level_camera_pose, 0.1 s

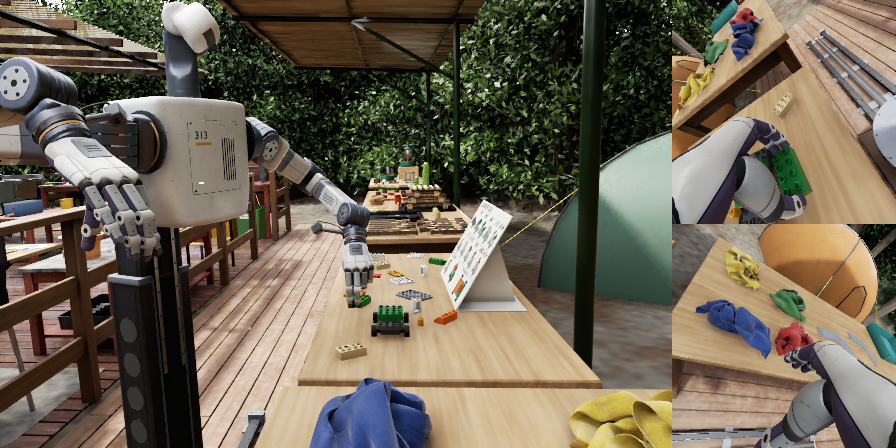R -278 112 632, 0 100 0, 88 0 -48, 96, tips 15 -12 123, 21 106 124, 4 106 125, -13 107 122, -28 104 102. L 28 387 1284, -1 100 0, -3 0 100, 58, tips 16 -10 124, 23 -83 125, 6 -83 125, -10 -42 56, -22 -42 51. Base. Camera 468, -1 15 99, 100 4 0
R430528408500600500588500452096t500500500i500500500m500500500r500500500l500500500 L507597571499600500497500600058t500500500i500500500m500500500r500500500l500500500 B500500500

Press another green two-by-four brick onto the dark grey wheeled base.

R431528408 L508596571499600500491500600044t501479497i499510499m501511498
